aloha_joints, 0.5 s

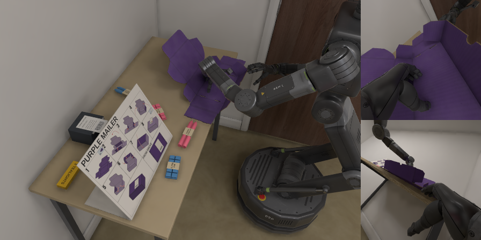R joints 1 11 25 53 114 -86 -123, 372 -253 712, 58 65 -48, 31 37 87, 96, tips 15 -12 123, 21 106 124, 4 106 125, -13 107 122, -28 104 102. L joints 48 16 -51 67 69 -62 -46, 524 32 797, 2 -1 -100, -27 96 -1, 72, tips 12 -2 124, 21 -89 126, 4 -89 125, -12 -91 121, -28 -93 108. Torso joints 330. Base. Camera 92 1179 1769, 33 -62 -71, -88 -48 1
[0.829, 0.287, -0.897, 1.161, 1.203, -1.085, -0.800, 0.75, 0.012, -0.002, 0.124, 0.021, -0.089, 0.126, 0.004, -0.089, 0.125, -0.012, -0.091, 0.121, -0.028, -0.093, 0.108, 0.010, 0.197, 0.428, 0.933, 1.994, -1.497, -2.149, 1.00, 0.015, -0.012, 0.123, 0.021, 0.106, 0.124, 0.004, 0.106, 0.125, -0.013, 0.107, 0.122, -0.028, 0.104, 0.102, 0.330, 0.000, 0.000, 0.000]

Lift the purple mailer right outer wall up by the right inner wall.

[0.816, 0.279, -0.912, 1.134, 1.187, -1.076, -0.805, 0.74, 0.015, -0.004, 0.124, 0.021, -0.090, 0.126, 0.004, -0.090, 0.125, -0.012, -0.092, 0.121, -0.028, -0.093, 0.108, 0.059, 0.183, 0.424, 1.000, 1.979, -1.443, -2.056, 1.00, 0.015, -0.012, 0.123, 0.021, 0.105, 0.125, 0.004, 0.107, 0.125, -0.013, 0.107, 0.122, -0.028, 0.104, 0.102, 0.329, 0.000, 0.000, 0.000]
